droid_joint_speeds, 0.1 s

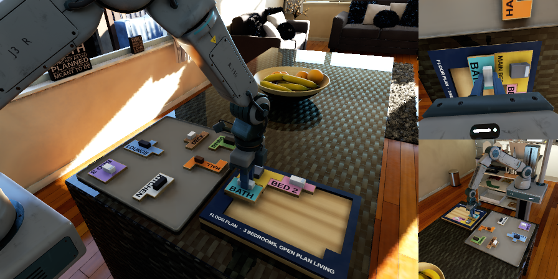R joints 38 54 10 93 -14 35 69, 534 -285 60, 0 0 -100, 100 0 0, 19. Torso joints 536. Base. Camera 68 -491 532, 69 47 -55, 54 -84 -6

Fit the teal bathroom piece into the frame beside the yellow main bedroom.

[-0.01, 0.05, -0.02, -0.01, 0.00, -0.04, 0.00, 1.00, 0.000, 0.000, 0.000, 0.00]
